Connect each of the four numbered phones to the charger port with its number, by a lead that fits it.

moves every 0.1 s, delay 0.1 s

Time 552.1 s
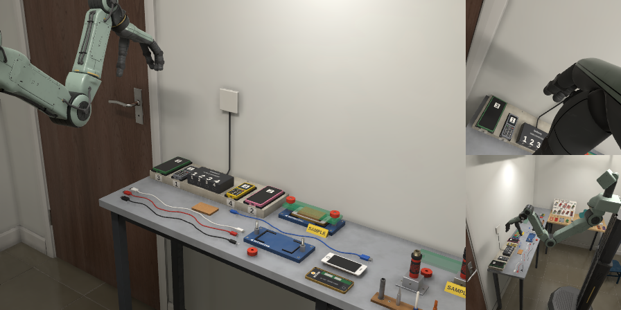C522 R422616722500600500570500572115t519487648i527625649m505626650r484626645e384628651

hold
B502500504
B506500513
B512500527
R500501502 B517501539
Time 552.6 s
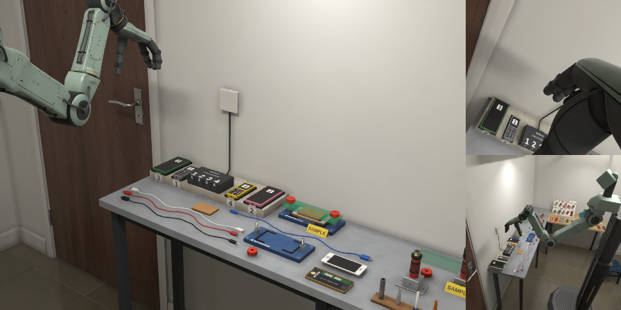C522 R417616726500600500567500574115t519487648i527625649m505626650r484626645e382628654

R499502503 B522501549
B525501553
R499500501 B526501556
B525501557
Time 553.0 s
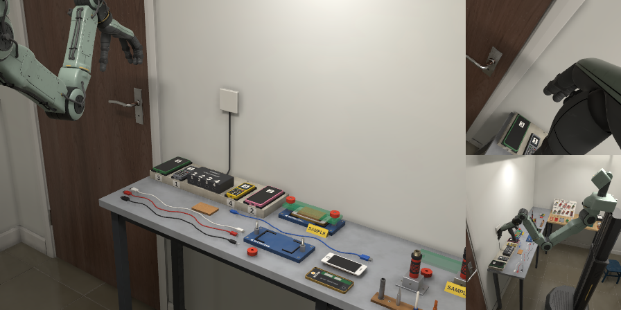C522 R397617746500600500554500584115t519487648i527625649m505626650r484626645e373628669

B523501553
B521501546
B516501536
B511501524
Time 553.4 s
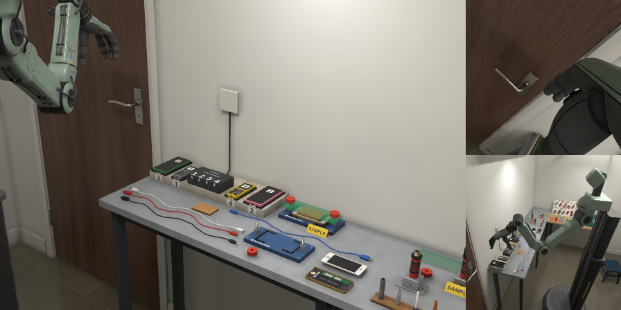C522 R376617760500600500542500591115t519487648i527625649m505626650r484626645e364628680

R502499498 B505500511
hold
hold
hold
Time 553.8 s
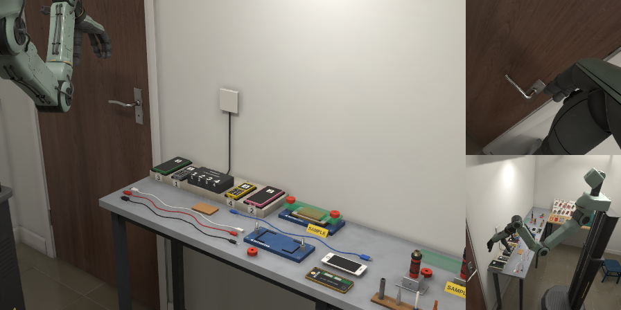C522 R373616761500600500540500592115t519487648i527625649m505626650r484626645e363628681

hold
hold
hold
hold
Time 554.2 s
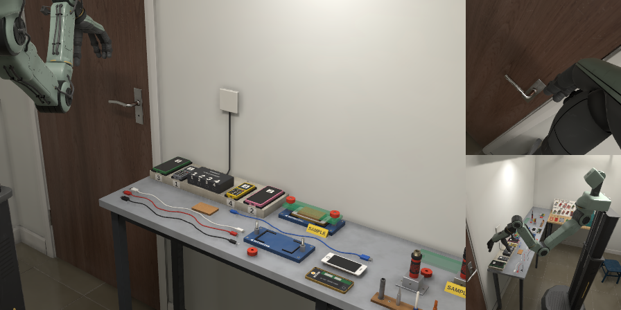C522 R373616761500600500540500592115t519487648i527625649m505626650r484626645e363628681

hold
R500503500e500503500
R500510500e500510500
R500518500e500517500
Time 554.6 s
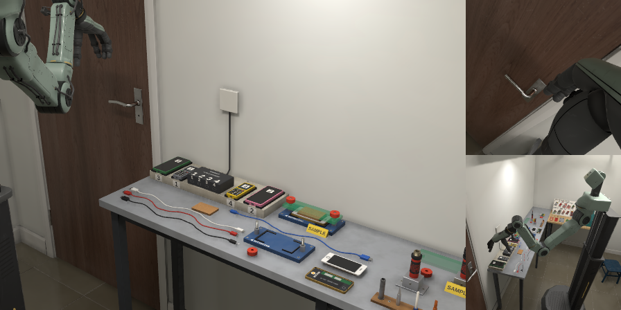C522 R373620761500600500540500592115t519487648i527625649m505626650r484626645e363630681

R500523500e500522499
R500526500e500524498
R500524500e500523498
R500520500e500520500
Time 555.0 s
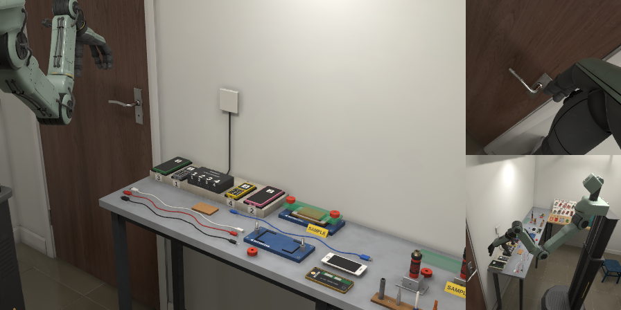C522 R373629761500600500540500592115t519487648i527625649m505626650r484626645e363641680

R500519500e500519500
R500519500e500519500
R500518500e500519500
R500517500e500518501
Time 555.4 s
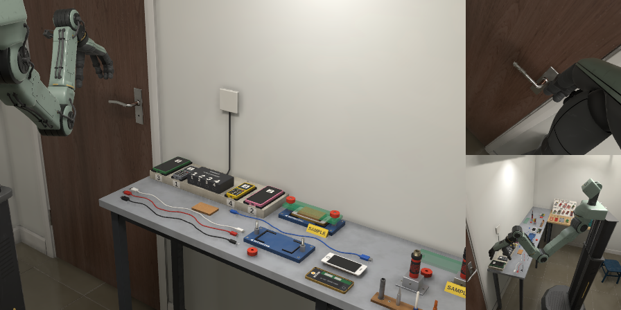C522 R373638761500600500540500592115t519487648i527625649m505626650r484626645e363649680

R500513500e500516503
R500506500e500509503
hold
hold
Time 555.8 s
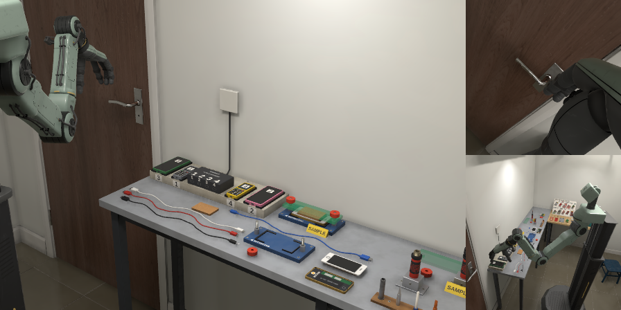C522 R373641761500600500540500592115t519487648i527625649m505626650r484626645e363653681

R500501499
hold
hold
Rt517510503i501507497m500503500
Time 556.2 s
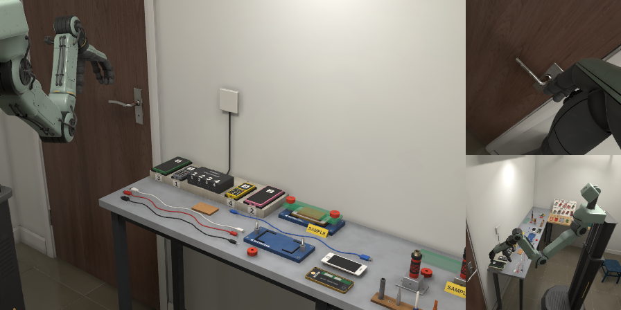C522 R373641761500600500540500592115t519487648i527625649m505626650r484626645e363653681

Rt554542497i503521490m500517497r499508498
Rt571578478i505538476m500532491r498521492
Rt552603453i506539473m501544481r495538479
Rt505598444i505530473m501540477r495536477
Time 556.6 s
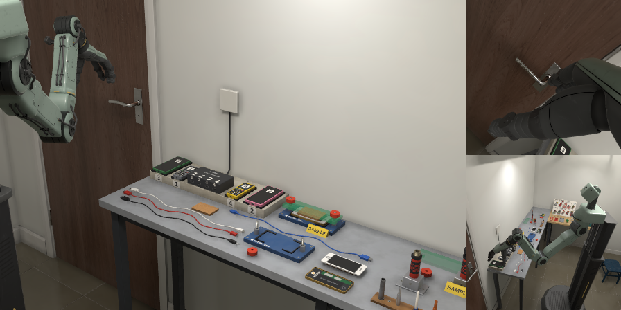C522 R373641761500600500540500592080t594558629i532657631m505658642r482647637e363653681

Rt478564461i503514485r496520486
Rt478528484m500510490r498507494
Rt489506500i501499500m500497502r500499500
Rt493493512i502492508m500444527r501473517
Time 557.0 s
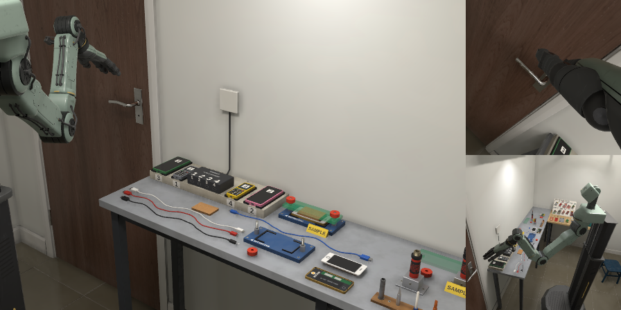C522 R373641761500600500540500592033t574620592i534666623m506679627r478667623e363653681

Rt486484518i503481516m500385507r505411516
Rt475478518i502471519m501377453r508381471
Rt472481511i501476514m502423428r507409431
Rt482488504i500486507r504462438
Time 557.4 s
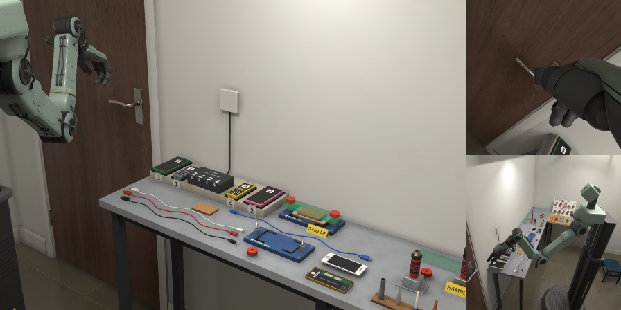C522 R373641761500600500540500592000t550600612i536636645m507549597r486548604e363653681

Rt491495501i500495501m500499482
Rt499497501i501501499m500500495r500500492
R501500500t500499500i501503498r500501494
R505503497502502500500t500499500i501504497
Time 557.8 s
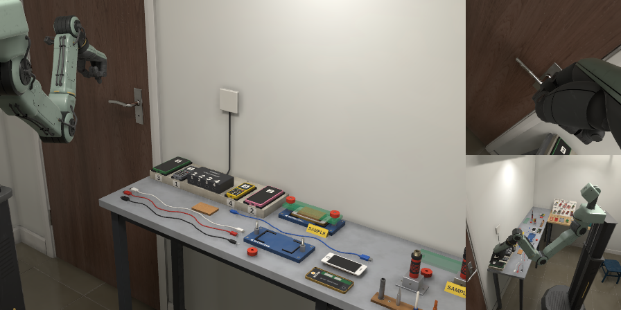C522 R373641761500600500540500592000t542594614i536627648m507548578r486544573e363653681

R510506492505503499500t500499499i501504497r500501498
R520512484510506498500i501505497
R529517479514510498500i501505497
R533521476516511497500i500505497
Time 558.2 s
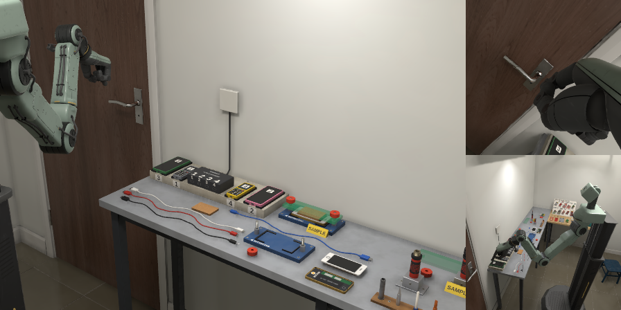C522 R382646755503599514548487586000t542593613i537627648m507548578r487545571e365664670

R534522475517511497500t499500500i500505497
R533523475517511497500i500505497
R533523475517512497500i501505497
R533522475516512497500i501504497
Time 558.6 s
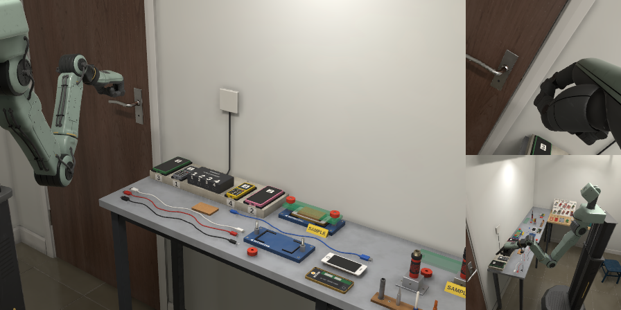C522 R397656745511592538561464570000t541593613i536627648m507548578r487545571e366681646

R533523475517512496500i501504497
R534524475517512496500i501504497
R535525474518512496500i501505497
R537526474519513497500i501505497
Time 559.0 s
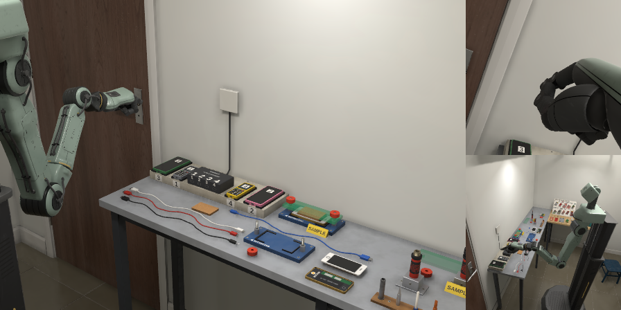C522 R413665735524579557569445546000t541593613i536627648m507548578r487545571e363689619

R538528473519514497500i501505497
R539529472516513499500i500505497
R540530471511513502500i500505497
R541528472505512506500i500505497
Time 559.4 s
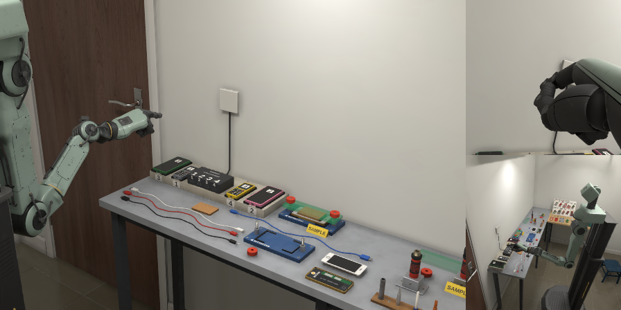C522 R430676723537564568576437518000t541593613i536627648m507548578r487545571e358691601

R542527472500511510500i501505497
R542526472496510513500i501505497
R541526473494509515500i501505497
R541525473493509515500i501504497
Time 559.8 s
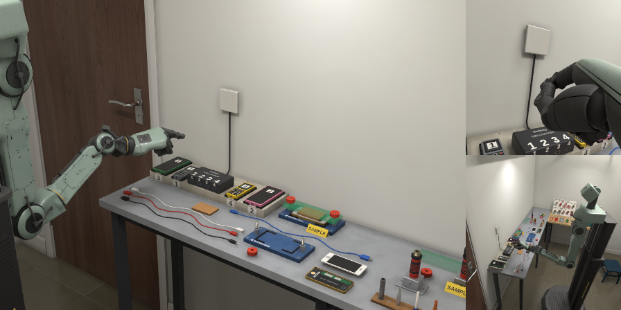C522 R451690708532574559589456508000t541593613i536627648m507548578r487545571e358691602

R540525472493509515500i501504497
R540525472493509515500i501504497
R541525472493509515500i501505497
R541525472493509515500
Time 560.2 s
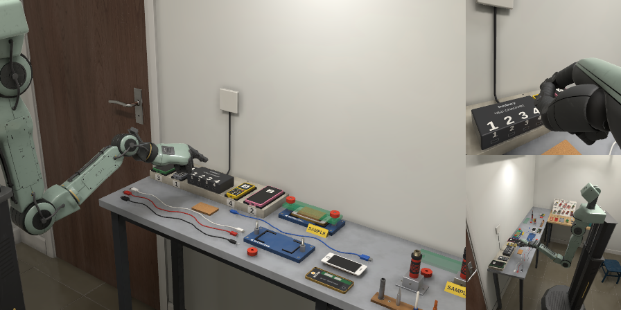C522 R468702695520585548598478499000t541593613i537627648m507548578r487545571e366690609

R540524473493509515500i500505497
R536522475493508514500i500505497
R531519479494507511500i500505497
R522513485496505508500i501505497
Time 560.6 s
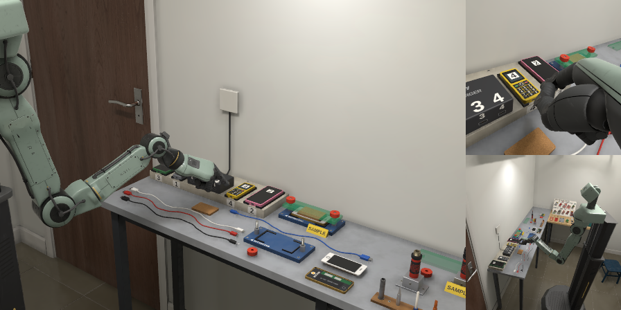C522 R482711685507592539599497489000t541593613i536627648m507548578r487545571e378688616

R513508490497503505500i501505497
R506504496i501504497
R502500499499501500500i501504497
Ri501504497
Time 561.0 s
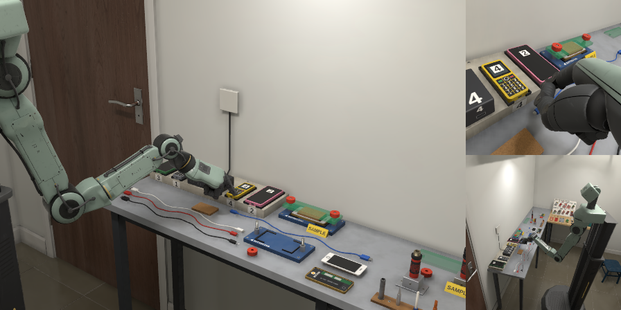C522 R485713683505593537599500487000t541593613i536627648m507548578r487545571e382687617

Ri501505497
Ri501505497
Ri500505497
R500501500i500505497
R500507501i500505497
R501513502i501505497
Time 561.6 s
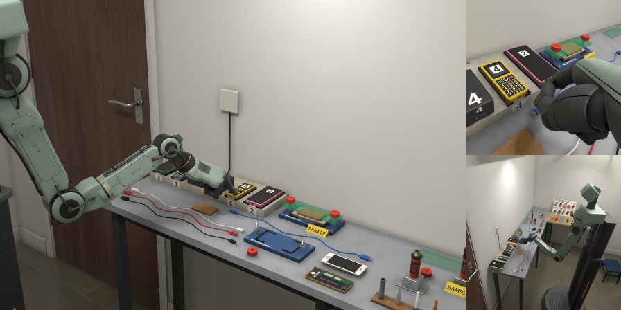C522 R485713683505593537599500487000t541593613i536627648m507548578r487545571e382687617

R502519502i501505497
R503523503i501505497
R502522502i501505497
R501518501i501504497
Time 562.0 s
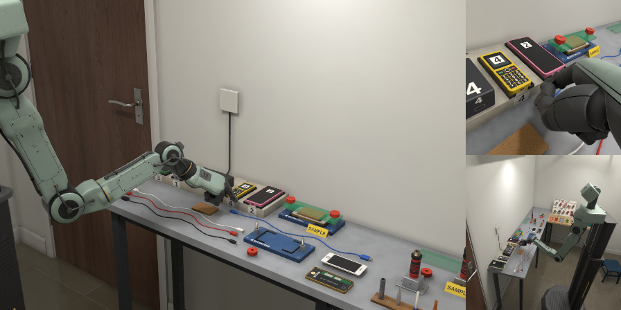C522 R486722684505593537599500487000t541593613i536627648m507548578r487545571e382687617

R500515500i501504497
R500512500i501504497
R499508499i500505497
R498504497i500505497
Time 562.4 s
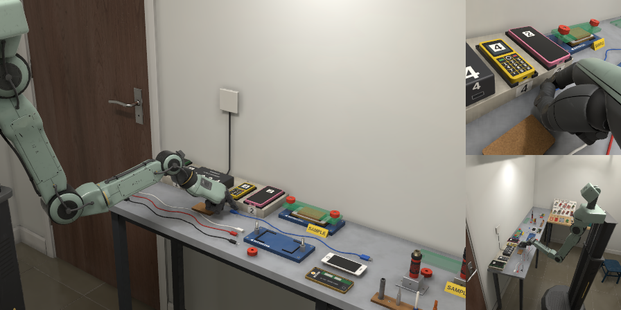C522 R486728684505593537599500487000t541593613i537627648m507548578r487545571e381687616

R494501493i500505496
R491500489i500505495
R489500487i500504496
R489497488i500502499
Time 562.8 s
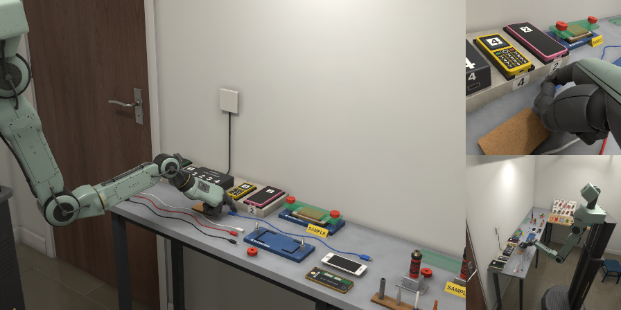C522 R482729680505593537599500487000t541593613i537632644m507548578r487545571e377688613

R492489492i500500501
R495479496
R494470500
R492466502
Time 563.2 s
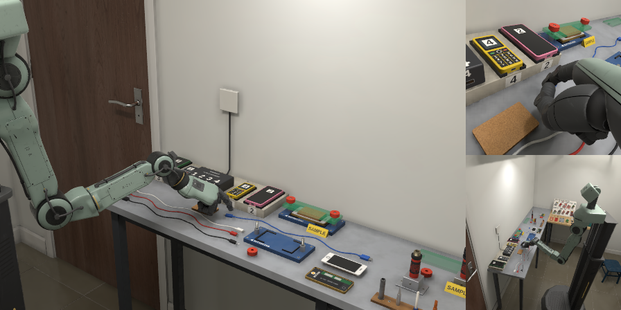C522 R479722678505593537599500487000t541593613i537632645m507548578r487545571e375689612

R492469502
R493477502
R496488501
hold
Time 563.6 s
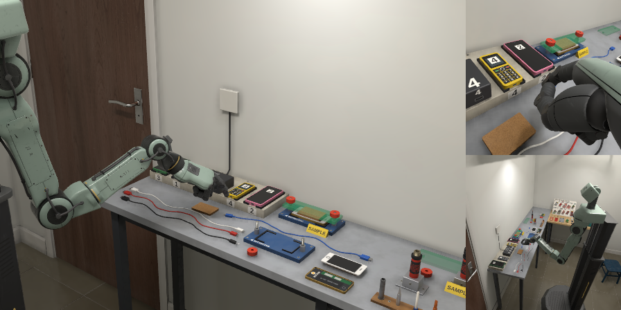C522 R476710678505593537599500487000t541593613i537632645m507548578r487545571e375689613

hold
hold
Rt500493510i498499501
Rt497468528i492497502m500501503r500501502
Rt488425538i489495503m500503508r500502505
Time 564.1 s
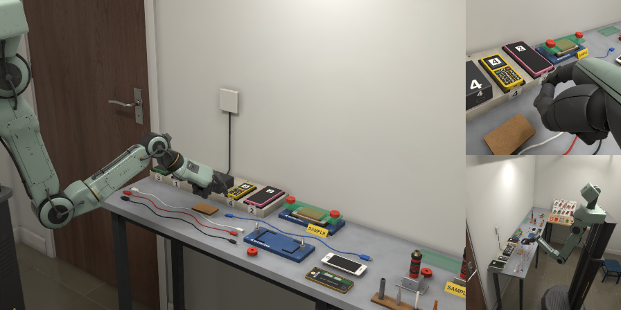C522 R476710678505593537599500487000t541585624i534631646m507548578r486545571e375689613

Rt484412526i489494503m501502508r500501505
Rt482425508i491496502m501502507r500501506
Rt488457495i494497500m500502505r500502505
hold
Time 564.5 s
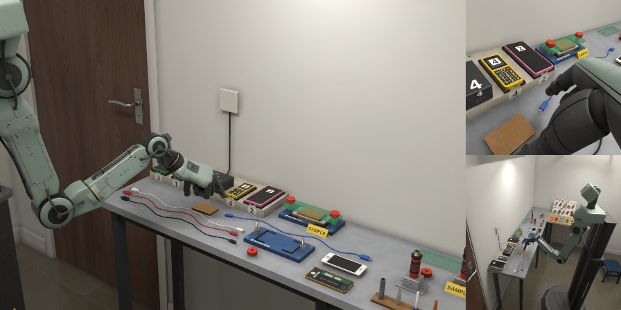C522 R476710678505593537599500487075t522493649i521624649m508551587r486547578e375689613

hold
hold
hold
hold
hold
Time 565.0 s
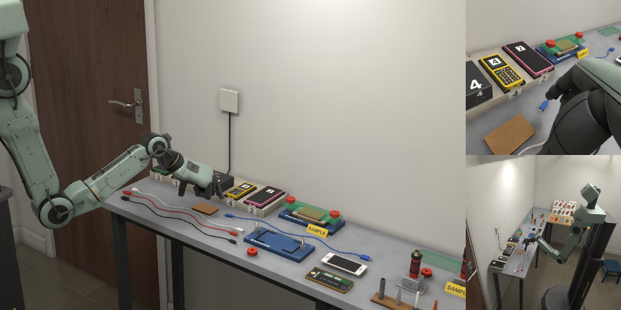C522 R476710678505593537599500487080t520487647i520620650m507552589r486548580e375689613

hold
R501500500500499500500t499502501i499501500
R507502498501497500500t499510502i499498500
R514506496501493500500t500513502i500494500
R526511494501487500500t500514501i500491500
R537516491501482500500t500510500i500490500
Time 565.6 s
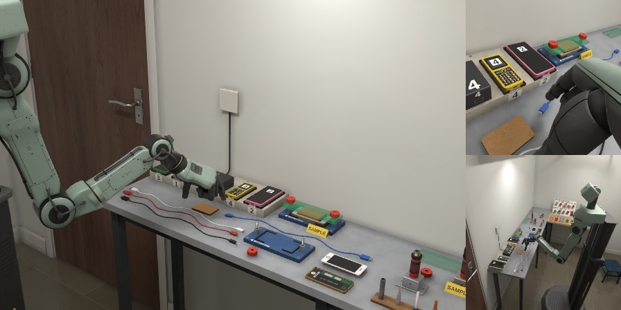C522 R482713677500592538600500499064t520499649i520614650m507552589r486548580e380688613

R541518489502480500500t500509500i500490500
R540517489502480500500t500509499i500490498
R531511491502485499500t500509494i500489492
R519506494501491499500t501510489i501490487
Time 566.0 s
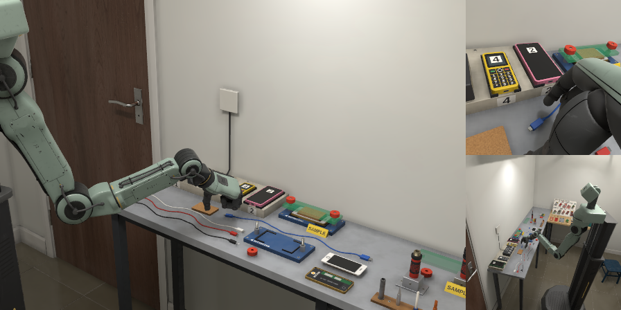C522 R498720673489591539596500527045t520511648i520600648m507552589r486548580e395683613

R508503497t502509484i502491483
Rt501506488i502491488
Rt502507490i502491493
Rt501507495i501496498
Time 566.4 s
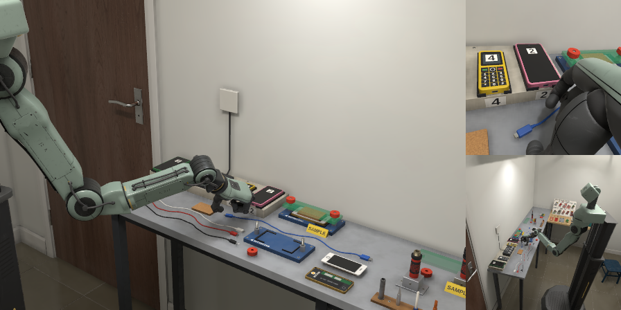C522 R500720672488591539596500530029t521521632i522587631m507552589r486548580e398682613

Rt501505497i501497500
Rt500502499i500497500
hold
Rt500502500
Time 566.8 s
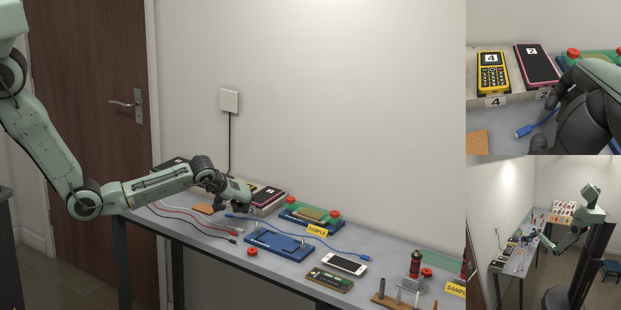C522 R500721672488591539596500529022t522526629i523583630m507552589r486548580e398682613

Rt500503500
R499503503498500499500t500505499i501496499m500500499r500500499
R498508507495500498500t500501500i500499500m500500501r500500499
R496513510490500497500t500501500i500499500r500499500
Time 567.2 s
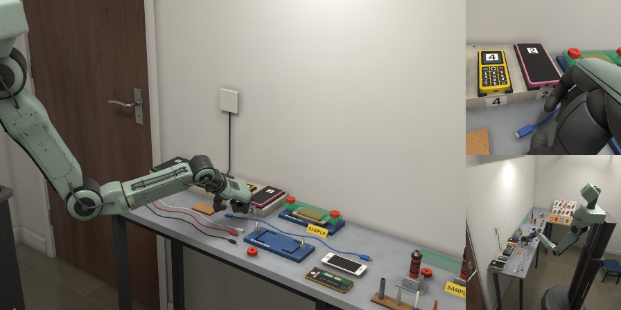C522 R500722673490593536596499529017t522530628i523580630m507552589r486549579e397682614

R495518513487500497500t500501500i500502500r500500501
R496518512489500497500t500501500i500501500
R498514507493500497500
R499510502
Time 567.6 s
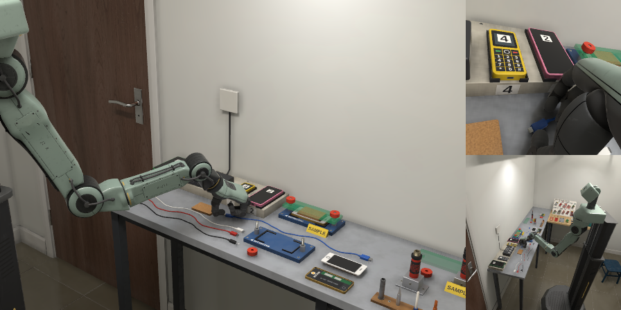C522 R499730677494598521596500529017t522531629i523582630m507552590r486548580e396682618

R500507500
hold
R500501500
hold
hold
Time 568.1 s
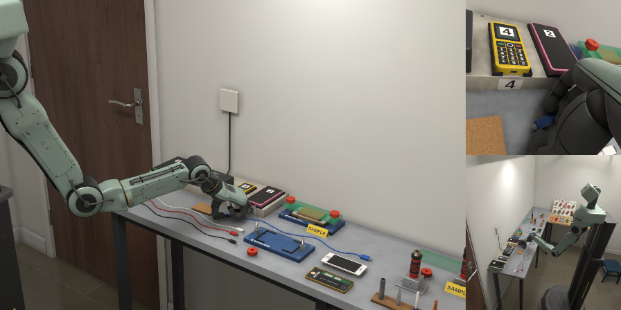C522 R499731677494598520596500529017t522531628i523582630m507552590r486548580e396682618

R500502500
R500503500
hold
R500503500
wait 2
Rt500503500i500497500
Rt499505500i500495500
hold
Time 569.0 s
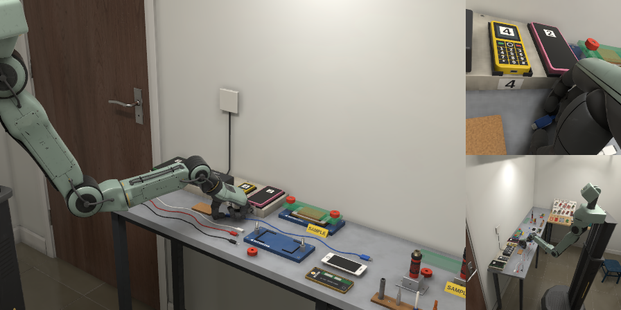C522 R499732677494598520596500529013t522533628i523579630m507552590r486548580e396682618

Rt500503501i501495501
Rt500502501i501495501
hold
Rt500503500i500495500
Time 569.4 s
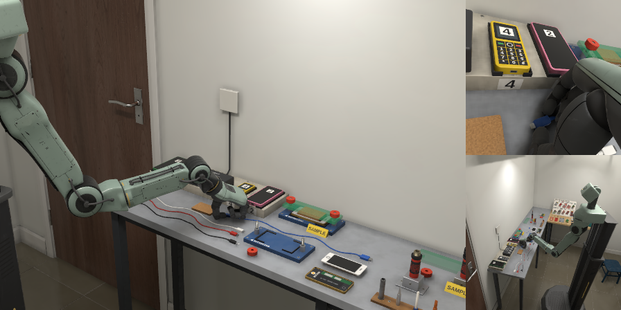C522 R499731677494598520596500529009t522535629i524574631m507552590r486548580e396682618

Rt500501500i500497499m500500499r500500499
Rt500505498i501494497m500500497r500500497
Rt501509496i502490495m501499496r500500496
Rt501510496i502490495m501500496
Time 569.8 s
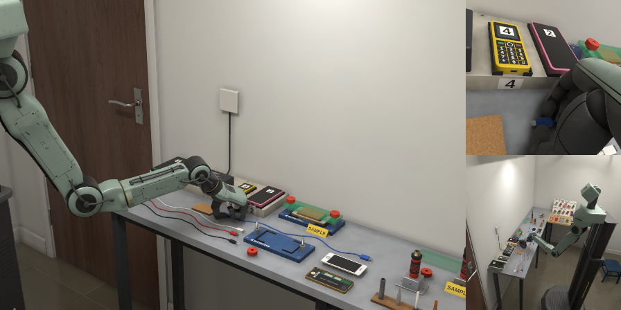C522 R499732677494598520596500529001t523540626i525567628m508552587r486549577e396682618

Rt501509497i501493497m500500496r500500496
Rt500508498i501493497m500500496
Rt500508498i501492497m500500496r500500497
Rt500509497i501491497m500500496r500501497
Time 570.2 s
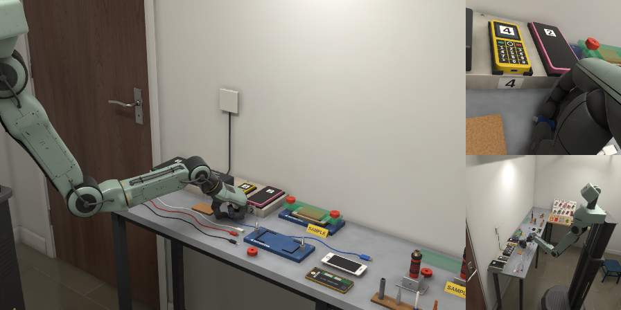C522 R499732677494598520596500530000t523541627i525567629m508552582r487549573e396682618

Rm500500496r500501497
hold
Rt501510496i502491495m500501497r500501497
hold
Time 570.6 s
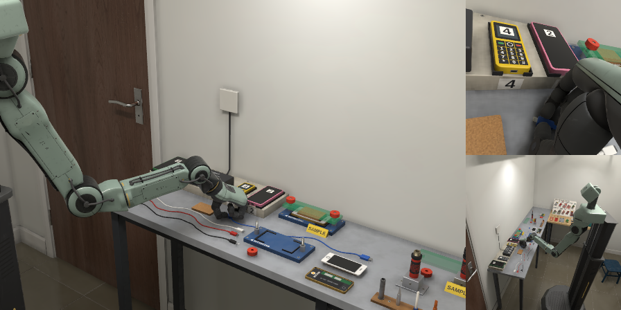C522 R499732677494598520596499530000t523541627i525567630m508552578r486550570e396682618

hold
Rt500505498i500495498
Rt500499500i499500500m500499501r500499501
hold
Rt500499500i500501500
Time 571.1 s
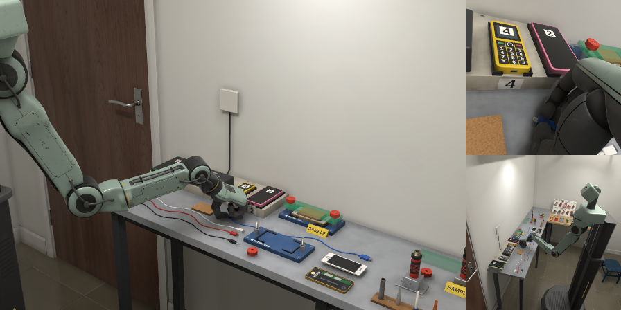C522 R499732677494598520596499530001t523540627i525568630m508552578r486550569e396682618

Rt500499500i500502500r500500501
Rt500498500
Rt500494501i499505500
Rt500494501i499506501
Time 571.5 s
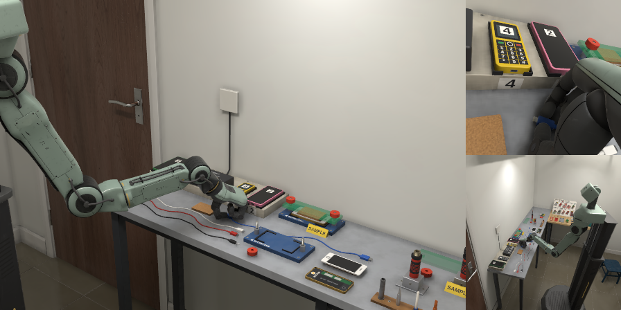C522 R499732677494598520596500529003t523538627i525569629m508552578r486550570e396682618

Rt500494501i499506501
hold
Rt500497501
Rt499501502i499503501m500501512r500499509
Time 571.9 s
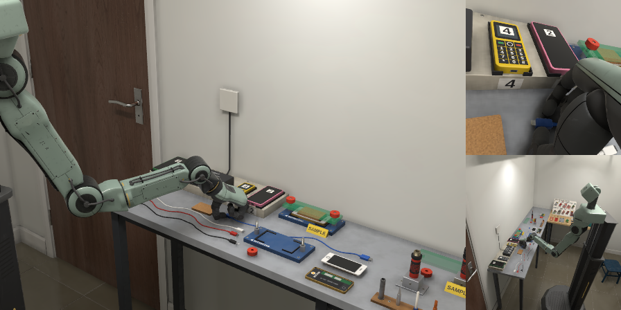C522 R499732677494598520596500530010t523534627i524574630m508552578r486550570e396682618

Rt500500501i500501500
R499501500t500504500i501496499m500501507r500500505
R500500500t500508497i501491496m500500497r500501497
R501500498t500508497i501491496m500500496r500500496
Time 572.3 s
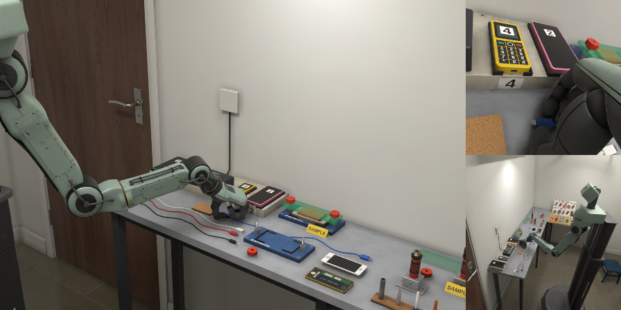C522 R499732677494598520596500529005t523537627i524571629m508553587r486549577e396682618

R502500497t499499502i499505502m500500502r500499503
R502501496t499496503i498509504m500499504
R501502497t499495503i498510504m500500503
Ri499503501m500500502
